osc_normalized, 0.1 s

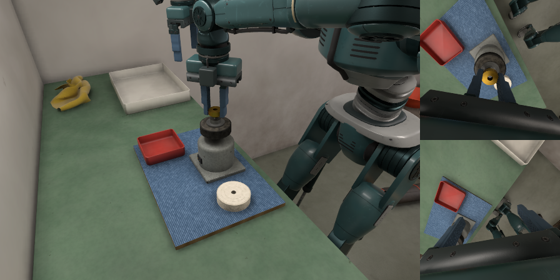R 427 -276 246, -1 0 -100, -70 -72 1, 110. L 455 -33 174, 0 0 -100, -69 73 0, 29. Base. Camera 703 500 489, -33 -76 -56, -91 42 -3

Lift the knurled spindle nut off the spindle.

[0.000, 0.000, 0.000, 0.000, 0.000, 0.000, -1.00, 0.000, 0.001, 0.003, 0.002, -0.001, 0.332, 0.98, 0.000, 0.000, 0.000]
